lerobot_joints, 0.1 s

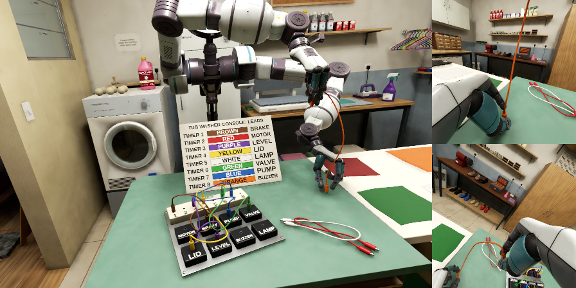R joints 138 -1 -107 85 84 -71 90, 704 275 383, -1 4 -100, 100 -1 -1, 0, tips 20 44 153, 26 70 155, 9 56 79. L joints 89 72 -106 117 -4 -51 148, 687 367 37, 53 -36 -77, -71 -69 -17, 9, tips 21 -37 153, 23 -79 155, 9 -54 93. Torso joints 512. Base. Camera 1442 -127 536, -93 8 -35, 11 99 -7
{"right_j1.pos": 137.7, "right_j2.pos": -0.6, "right_j3.pos": -107.3, "right_j4.pos": 85.5, "right_j5.pos": 83.7, "right_j6.pos": -71.0, "right_j7.pos": 89.9, "right_grip.pos": 0, "right_thumb_x.pos": 20.3, "right_thumb_y.pos": 44.4, "right_thumb_z.pos": 152.8, "right_index_x.pos": 25.8, "right_index_y.pos": 70.4, "right_index_z.pos": 155.5, "right_middle_x.pos": 9.0, "right_middle_y.pos": 56.1, "right_middle_z.pos": 78.7, "left_j1.pos": 88.9, "left_j2.pos": 72.4, "left_j3.pos": -106.4, "left_j4.pos": 116.6, "left_j5.pos": -4.4, "left_j6.pos": -51.2, "left_j7.pos": 148.5, "left_grip.pos": 8, "left_thumb_x.pos": 21.4, "left_thumb_y.pos": -36.6, "left_thumb_z.pos": 152.8, "left_index_x.pos": 23.2, "left_index_y.pos": -79.1, "left_index_z.pos": 154.7, "left_middle_x.pos": 8.9, "left_middle_y.pos": -53.7, "left_middle_z.pos": 92.8, "t1.pos": 512.0, "forward.pos": 0.0, "left.pos": 0.0, "turn_left.pos": 0.0}

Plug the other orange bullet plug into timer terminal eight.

{"right_j1.pos": 137.7, "right_j2.pos": -0.6, "right_j3.pos": -107.3, "right_j4.pos": 85.5, "right_j5.pos": 83.7, "right_j6.pos": -71.0, "right_j7.pos": 89.9, "right_grip.pos": 0, "right_thumb_x.pos": 23.9, "right_thumb_y.pos": 65.2, "right_thumb_z.pos": 145.2, "right_index_x.pos": 28.2, "right_index_y.pos": 49.0, "right_index_z.pos": 147.2, "right_middle_x.pos": 9.0, "right_middle_y.pos": 56.2, "right_middle_z.pos": 78.7, "left_j1.pos": 88.4, "left_j2.pos": 72.9, "left_j3.pos": -106.1, "left_j4.pos": 116.5, "left_j5.pos": -5.5, "left_j6.pos": -49.8, "left_j7.pos": 149.7, "left_grip.pos": 5, "left_thumb_x.pos": 21.4, "left_thumb_y.pos": -39.6, "left_thumb_z.pos": 152.8, "left_index_x.pos": 23.2, "left_index_y.pos": -75.1, "left_index_z.pos": 154.7, "left_middle_x.pos": 8.8, "left_middle_y.pos": -53.7, "left_middle_z.pos": 92.9, "t1.pos": 512.0, "forward.pos": 0.0, "left.pos": -0.1, "turn_left.pos": 0.0}
